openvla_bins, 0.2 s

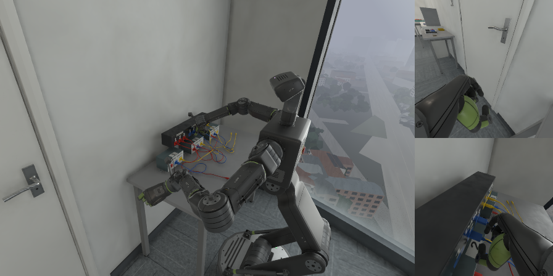R -75 -26 1622, -39 70 60, 51 -37 77, 14, tips 17 27 106, 17 67 108, 7 45 63, -10 43 56, -22 42 51. L -270 265 976, -44 43 78, 77 -26 58, 12, tips 17 -28 106, 18 -66 108, 7 -44 74, -10 -41 66, -21 -39 60. Base. Camera 1609, 5 -89 -46

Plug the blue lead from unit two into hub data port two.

130 129 128 128 128 128 38 128 128 128 128 128 128 128 127 131 129 127 130 127 127 130 128 128 128 128 128 128 31 128 128 128 128 128 128 128 128 128 128 128 128 128 128 128 128 128 128
